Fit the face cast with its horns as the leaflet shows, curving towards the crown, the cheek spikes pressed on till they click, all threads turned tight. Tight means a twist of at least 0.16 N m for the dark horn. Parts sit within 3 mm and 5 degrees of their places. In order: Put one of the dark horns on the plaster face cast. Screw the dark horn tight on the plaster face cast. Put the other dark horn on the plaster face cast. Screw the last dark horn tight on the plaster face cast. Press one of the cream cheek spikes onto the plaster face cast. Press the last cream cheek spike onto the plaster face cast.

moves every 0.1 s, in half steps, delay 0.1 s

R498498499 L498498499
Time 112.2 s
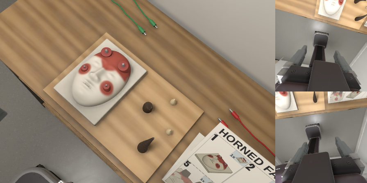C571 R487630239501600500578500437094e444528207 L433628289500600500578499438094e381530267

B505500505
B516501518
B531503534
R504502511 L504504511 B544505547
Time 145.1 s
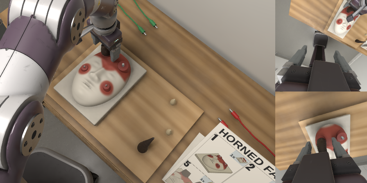C571 R488694353500600500582500443071e472587307 L430628325500600500590499456094e384530291

R499498498500392500500
R499498498500392500500
R499498498500392500500
R499498498501392502500
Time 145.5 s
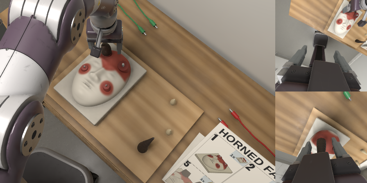C571 R488694353500600500599500517071e472587307 L430628325500600500590499456094e384530291

R499498498501392502500
R500498497502392499500
R500500497502390499500
R499498498500392500500
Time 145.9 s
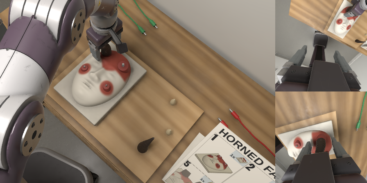C571 R488694353500600500557500582071e472587306 L430628325500600500590499456094e384530291

R499498498500392500500
R499498498500392500500
R498500497500392500500
R498498497501392502500
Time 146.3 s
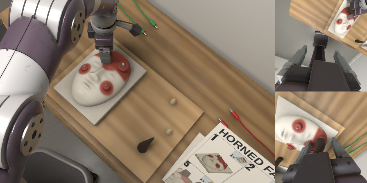C571 R488694353500600499483501599071e472587307 L430628325500600500590499456094e384530291

R499498498501392502500
R499498498501392502500
R499498498502398499500
R499498498502434499500
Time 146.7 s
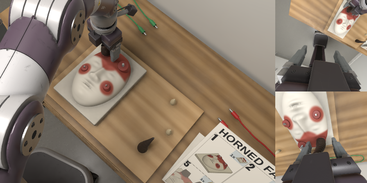C571 R488694353500600499419500559071e472587307 L430628325500600500590499456094e384530291

hold
R499498498500496500500
hold
hold
R499498498500502500460
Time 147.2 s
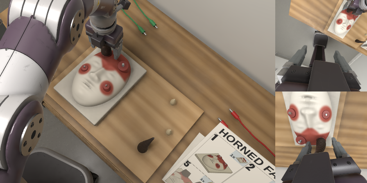C571 R488694353500600499413501549071e472587307 L430628325500600500590499456094e384530291

R499498498500502500460
R499498498500500500460
R499498498500500500469
hold
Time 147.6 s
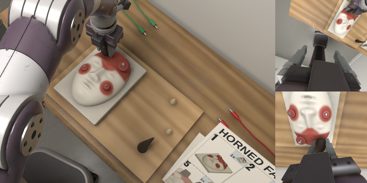C571 R488694353500600499413501550031e472587307 L430628325500600500590499456094e384530291

hold
R499498498500508500500
R499498498500546500500
R499498498500588500500
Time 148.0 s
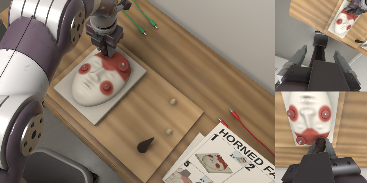C571 R488694353500600499420501560030e472587307 L430628325500600500590499456094e384530291

R499498498500610500500
R497498500500614500500
R497498500500616500500e502498506 Le500500500
R497498500500616500500
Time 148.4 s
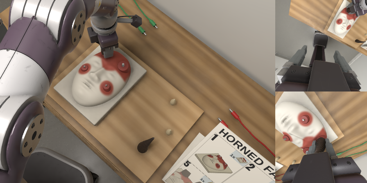C571 R489694353500600500489500599030e472587307 L430628324500600500590500456094e384530291

R497498500500614500500
R497498500498614501500
R497498502498616501500
R497498502497616500500
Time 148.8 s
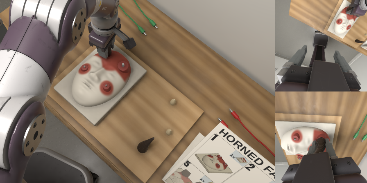C571 R488694352499600500566500575030e473586307 L430628324500600500590500456094e384530291

R497498502497614500500
R497498502500614500500
R498498504500614500500
R500498503500614500500
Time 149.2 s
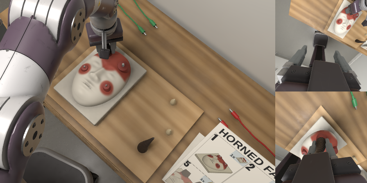C571 R488694352500600500600500502030e472587307 L430628324500600500590500456094e384530291

R500498503500614500500
R500498503502612499500
R501498504502594499500
R501498504502572499500
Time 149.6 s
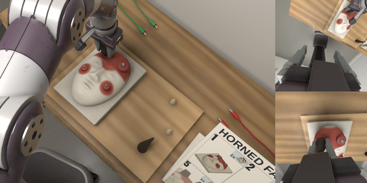C571 R488694352500600500574500432030e472587307 L430628324500600500590499456094e384530291

R502498503502552499500
R501498502502536499500
R501498502502520499500
hold
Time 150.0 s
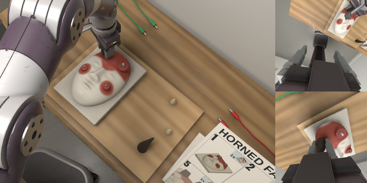C571 R488694353500600500552500415030e472587307 L430628325500600500590499456094e384530291

hold
R501498502502502499532
hold
hold
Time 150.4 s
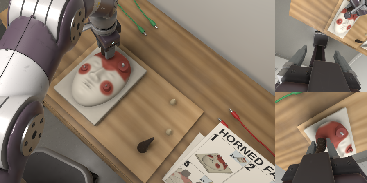C571 R488694353500600501551500414062e472587307 L430628325500600500590499456094e384530291

R499498498500500500500
hold
hold
hold
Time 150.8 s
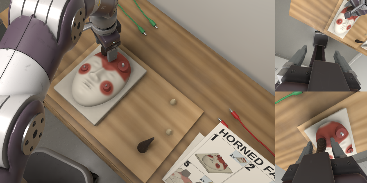C571 R488694353500600500551500414062e472587307 L430628325500600500590499456094e384530291

hold
R500464487500486500500
R502432473500466500503
R505432446500438500500
R508456421500414500500
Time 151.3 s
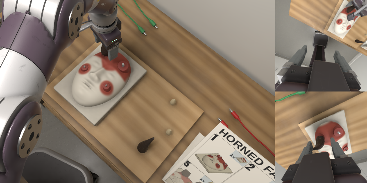C571 R489686350500600501564501423065e472576303 L430628325500600499590499456094e384530291

R509480406500402500500
R511498402498400501500
R513506400497398500500
R515508401497398500500
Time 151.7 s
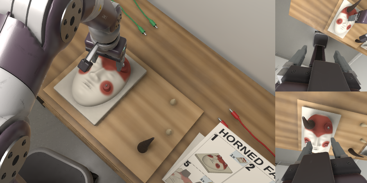C571 R491683331499600501598501482065e475566294 L430628324500600499590499456094e384530291

R521508399499398498500
R527510402500398500500
R533510405500398500500
R541510409499400498500e548494467 Le501502502
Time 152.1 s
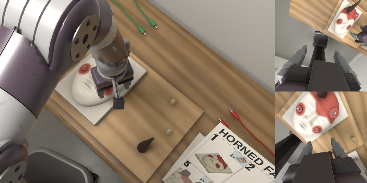C571 R496685311499600501585500552065e482563286 L430628325500600499590499456094e384530291

R547508412499400498500
R551508414499398498500
R555508416499398498500
R554508419499400498500
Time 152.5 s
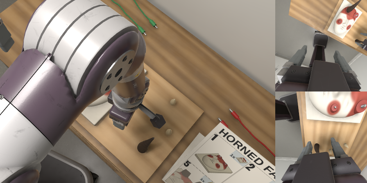C571 R506687294499600501529500596065e493563278 L430628325500600499590499456094e384530291

R548508424499408498500
R541506434500420500500
R524504459500450500500
R510500483
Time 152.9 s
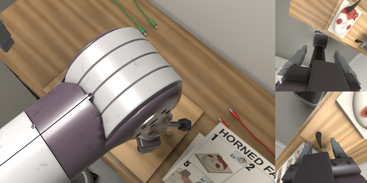C571 R516689280499600500469499595065e500564269 L431628324500600500590499456094e384530291

hold
hold
hold
hold
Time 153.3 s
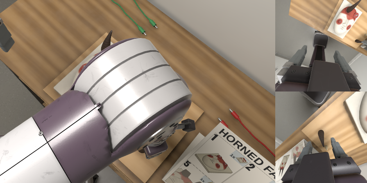C571 R516689279499600500466500594065e501564269 L430628325500600500590499456094e384530291

R496530498
R497564500499502498500
R497584500
R499584498
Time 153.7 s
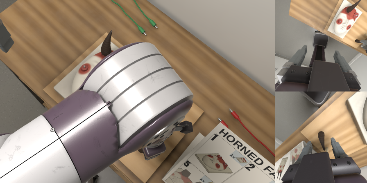C571 R516698279500600499466500594065e504574272 L430628324500600500590499456094e384530291

R497574500
R496558498
R496532498
hold
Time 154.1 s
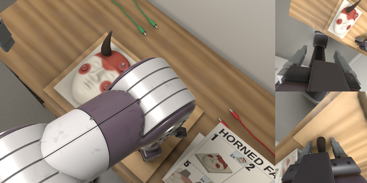C571 R516712279499600499467500594065e507586274 L431628325500600500590500456094e384530291

hold
hold
R500500500502500499460
R500500500502500499460
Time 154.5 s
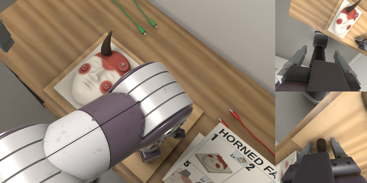C571 R516713279500600500467500594065e507586274 L430628324500600500590500456094e384530291

R497498500500500500460
R496496498500500500464
hold
hold
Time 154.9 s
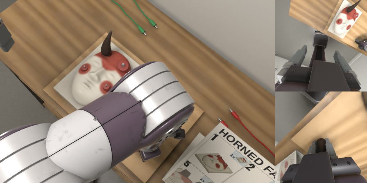C571 R516713279500600500467500594031e507586274 L431628324500600500590500456094e384530291

hold
hold
hold
R496476505
R495452514e494454512 Le500502500
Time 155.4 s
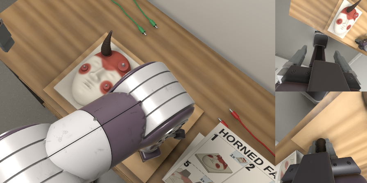C571 R516711279500600500467500594031e507584274 L431628324500600500590500456094e384530291

R487436540500496500500e492438536 Le500504500
R476436565500490500500e479440556 Le500504500
R469446586500488500500e458454561 Le500502500
R464458599500486500500
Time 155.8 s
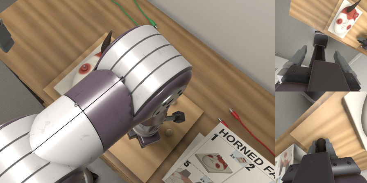C571 R513699291501600500462500592031e502572283 L431628325500600500590500456094e384531291

R464464605500486500500
R464464605501486502500
R464464605501486502500
R465464606501486502500
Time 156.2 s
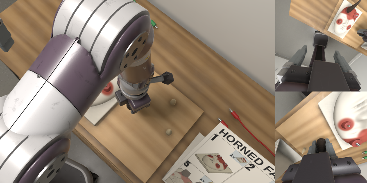C571 R506692313501600500453501588031e490569293 L430628325500600500590500456094e384531291

R467466605501488502500
R469468601501488502500
R471470587503490500500
R476476568502492499500
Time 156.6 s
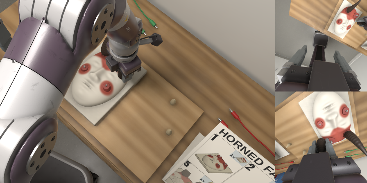C571 R500685333500600500446500584031e481570299 L430628325500600500590500456094e384531291

R486486538
R495494514501498502500
hold
hold
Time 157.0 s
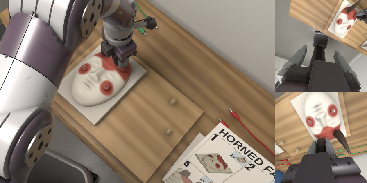C571 R498684338500600500444500583031e479570300 L430628325500600500590499456094e384531291

hold
hold
R509508506
R518522511
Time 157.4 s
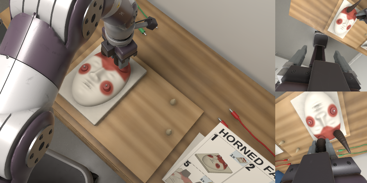C571 R499684339500600500444500583031e480571301 L430628325500600500590499456094e384531291

R517532510500498500500
R509532506
R501526502
R499516498
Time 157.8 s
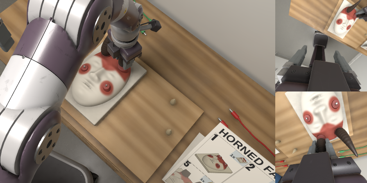C571 R502691341500600500443500582031e482578302 L431628325500600500590500456094e384531291

R498510497
R499510498
R499514498
R499518498
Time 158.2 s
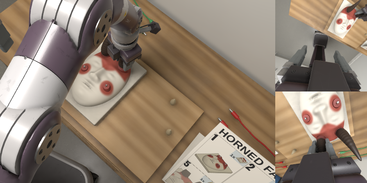C571 R502692341500600500443500582031e482580303 L430628324500600500590499456094e384530291

hold
hold
hold
R499502498502500499500
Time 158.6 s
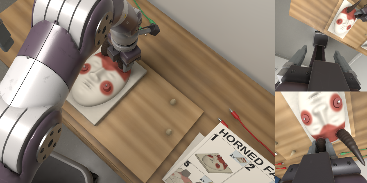C571 R502694341500600500443500582030e482581303 L430628325500600499590499456094e384531291

hold
hold
R499504498
R499506498
hold
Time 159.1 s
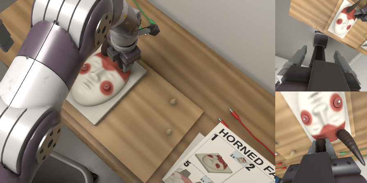C571 R502694341500600501443500582030e482581303 L430628324500600500590499456094e384531291

hold
hold
R499506498498544501500
R499506498498588501500
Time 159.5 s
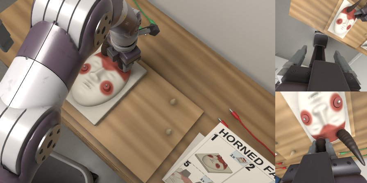C571 R502695341500600501452500588030e482581303 L430628324500600500590499456094e384531291

R500506497500606500500
R499506498500608500500
R498504497500610500500
R499504498500610500500
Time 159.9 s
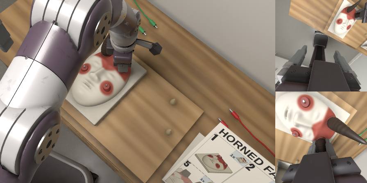C571 R502695340501600500527499596030e482581303 L430628324500600500590499456094e384531291

R499502498500610500500
R499502498500608500500
R499502498500610500500
R497502500500610500500
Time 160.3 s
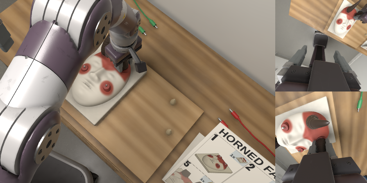C571 R502695340501600500587499549030e482581303 L430628325500600500590499456094e384531291

R497502500500610500500
R497502500500610500500
R497502500500610500500
R497500500500610500500
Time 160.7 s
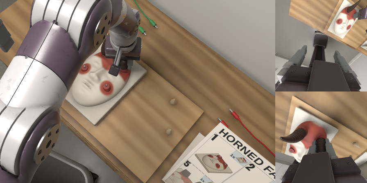C571 R501695340501600500596499473030e482581303 L430628324500600500590499456094e384531291

R498500501500608500500
R498500501500608500500
R498500501502610499500
R498500501502610499500
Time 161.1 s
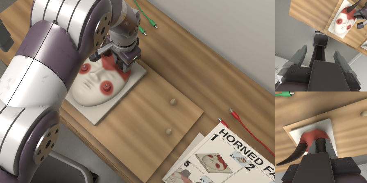C571 R501695340500600500550500414030e482581303 L430628324500600500590499456094e384531291

R498500501500610500500
R500500503500610500500
R500500503500610500500
R501498502500610500500
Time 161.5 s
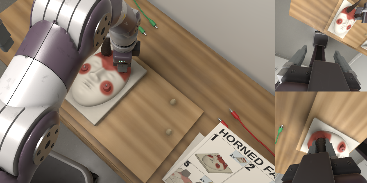C571 R501695340500600500474500403030e482582303 L430628324500600500590499456094e384531291

R501498502500610500500
R501498502499610498500
R501498502499608498500
R501498502500610500500
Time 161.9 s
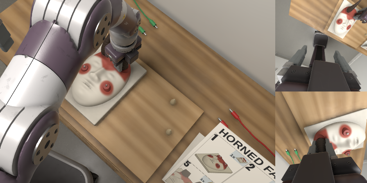C571 R501695341500600500414500449030e482582303 L430628325500600500590499456094e384531291

R501498502500610500500
R500498500500606500500
R500496500500580500500
R500496500500550500540
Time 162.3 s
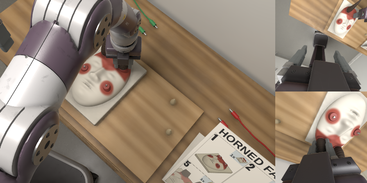C571 R501695341500600500401500517030e482582303 L430628325500600500590499456094e384531291

R500496500500520500540
R499498498500496500524
R498498497500454500500
R498498497500416500500
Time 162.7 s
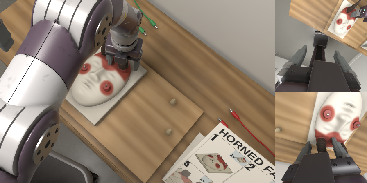C571 R502695341500600500401500513071e482581303 L430628325500600500590499456094e384531291

R499498498500396500500
R499496498500392500500
R499496498500392500500
R499496498500392500500
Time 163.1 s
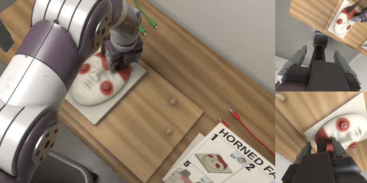C571 R502695341500600500419500441071e482581303 L430628325500600500590499456094e384531291

R499498498500392500500
R499498498500392500500
R499498498501392502500
R499496498501392502500
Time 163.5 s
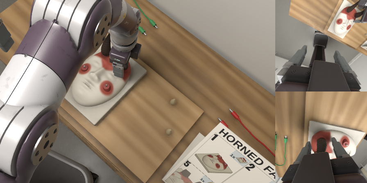C571 R502694341500600500484500401071e482581303 L430628325500600500590499456094e384531291

R499496498500392500500e502496506 Le501502502
R498498497500392500500
R496500498500392500500
R499498498500392500500
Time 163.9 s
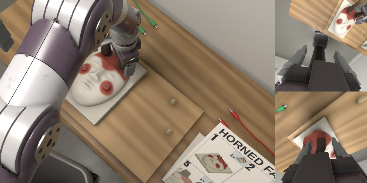C571 R501694340500600500559500419071e482581303 L430628325500600500590499456094e384531291

R499496498500392500500
R498496497500392500500
R498498497500392500500
R499498498500400500500
